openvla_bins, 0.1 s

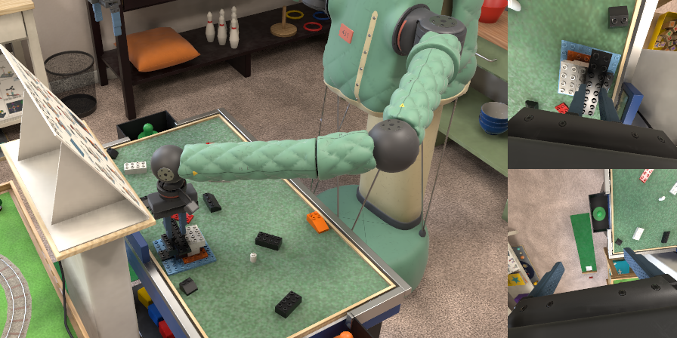R -427 -425 1899, -1 79 61, 60 49 -63, 110. L -194 153 1612, -1 79 61, -91 25 -33, 24. Base. Camera 1198, 1 -79 -61

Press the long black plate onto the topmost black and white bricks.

128 128 128 128 128 128 255 128 129 128 128 128 128 1 128 128 128
